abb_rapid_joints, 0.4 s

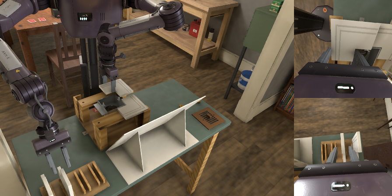R joints 79 34 -99 67 -42 -9 100, 693 -183 162, 47 17 -87, 34 -94 0, 36. L joints 93 16 -116 129 -69 -14 130, 258 48 168, 1 0 -100, 94 34 1, 76. Torso joints 851. Base. Camera 1190 -80 846, -73 27 -62, 28 96 8
T_ROB_R: MoveAbsJ [78.7,34.0,-99.0,66.9,-42.4,-9.0,100.1], vmax, fine, tool0;
T_ROB_R: g_MoveTo 36.3;
T_ROB_L: MoveAbsJ [92.8,15.9,-115.9,129.4,-68.5,-14.1,130.3], vmax, fine, tool0;
T_ROB_L: g_MoveTo 76.0;
Set_torso [851.0];
Set_base [0.0,0.0,0.0];

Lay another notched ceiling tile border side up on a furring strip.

T_ROB_R: MoveAbsJ [76.3,29.4,-99.5,58.9,-40.0,-6.6,97.4], vmax, fine, tool0;
T_ROB_L: MoveAbsJ [91.9,15.6,-116.6,128.0,-68.1,-14.1,129.3], vmax, fine, tool0;
T_ROB_L: g_MoveTo 65.0;
Set_base [0.0,-0.1,0.0];
